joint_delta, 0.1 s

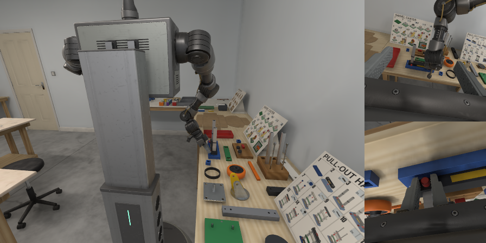R joints 61 12 -136 81 -72 -28 -94, 360 -333 799, 0 -56 -83, 100 1 0, 20. L joints 82 47 -119 111 12 25 -113, 469 73 1188, 0 -99 -15, -100 0 0, 110. Torso joints 934. Base. Camera -641 -292 1353, 94 13 -33, 13 -99 -2

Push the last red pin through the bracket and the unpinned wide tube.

R500500500500500500500505 B500500500
